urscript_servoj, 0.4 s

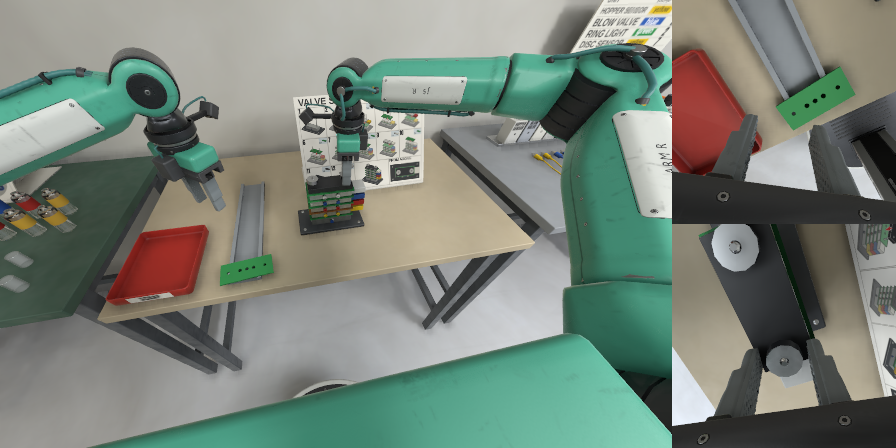R joints 111 31 -105 94 -72 86 -20, 609 -134 157, 0 0 -100, 98 -18 0, 39. L joints 99 42 -80 110 102 -103 -149, 525 172 195, 0 0 -100, -62 -79 0, 44. Torso joints 528. Base. Camera 134 -15 498, 67 -13 -73, -19 -98 0
servoj([1.9398, 0.5475, -1.8279, 1.6351, -1.2644, 1.4971, -0.3570]) # right
rq_move(165) # right
servoj([1.7276, 0.7298, -1.3953, 1.9117, 1.7762, -1.7941, -2.5929]) # left
rq_move(152) # left
set_torso([0.528])
set_base([0.000, 0.000, 0.0000])

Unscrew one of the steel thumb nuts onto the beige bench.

servoj([2.0090, 0.5277, -1.9261, 1.6310, -1.1981, 1.4337, 0.5946]) # right
set_base([0.000, 0.000, -0.0005])
